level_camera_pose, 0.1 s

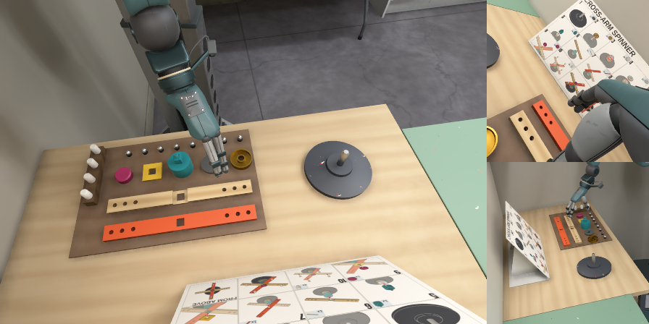R -88 442 303, 0 100 0, 44 0 -90, 96, tips 15 -12 123, 21 106 124, 4 106 125. Base. Camera 605, -4 86 52, 100 5 0
R478610326500600500544500410096t500500500i500500500m500500500 B500500500

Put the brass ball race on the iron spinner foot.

R478615326500600500544500410096
